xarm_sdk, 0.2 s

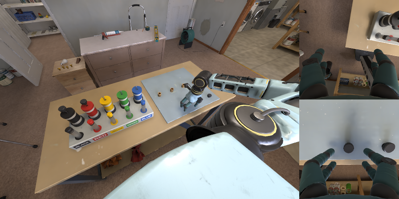R 267 -468 54, 0 -1 -100, -17 -99 1, 67, tips 18 -42 131, 19 41 131, -19 41 131, -19 -42 131. L 442 360 323, 0 0 -100, 0 -100 0, 112, tips 19 66 131, 19 -66 131, -19 -66 131, -19 66 131. Base. Head -35 52. Camera 113 -44 591, 50 -36 -79, -58 -81 0
right.set_servo_cartesian([266.6, -468.0, 53.5, 179.6, -0.1, -9.9])
right.set_gripper_position(509)
right.move_thumb(18.3, -41.6, 131.3)
right.move_index(18.6, 41.5, 130.8)
right.move_middle(-18.6, 41.1, 131.0)
right.move_ring(-18.6, -41.7, 131.0)
left.set_servo_cartesian([442.1, 360.5, 323.4, 180.0, 0.1, 0.0])
left.set_gripper_position(850)
left.move_thumb(18.6, 66.1, 131.0)
left.move_index(18.6, -66.1, 131.0)
left.move_middle(-18.6, -66.1, 131.0)
left.move_ring(-18.6, 66.1, 131.0)
base.move(0.0, 0.0, 0.0)
head.move(-35.5, 51.9)

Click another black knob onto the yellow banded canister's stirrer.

right.set_servo_cartesian([266.7, -466.2, 53.8, 179.5, -0.1, -9.9])
right.set_gripper_position(513)
right.move_thumb(18.3, -41.5, 131.2)
right.move_index(18.6, 42.0, 130.7)
right.move_middle(-18.6, 41.3, 130.9)
right.move_ring(-18.6, -42.1, 131.0)
left.set_servo_cartesian([442.1, 360.4, 323.4, 179.9, 0.2, 0.0])
base.move(0.1, 0.0, 0.0)
